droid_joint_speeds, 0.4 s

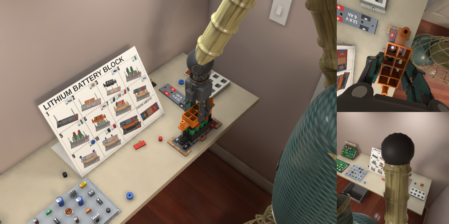R joints 156 -3 7 134 0 -22 118, 518 -159 983, -1 0 -100, -94 34 1, 53. Torso joints 643. Camera 238 683 1964, 28 -60 -75, -91 -42 0

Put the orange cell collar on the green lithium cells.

[-0.09, -0.02, 0.00, 0.01, 0.01, 0.10, -0.01, 0.63, 0.000]
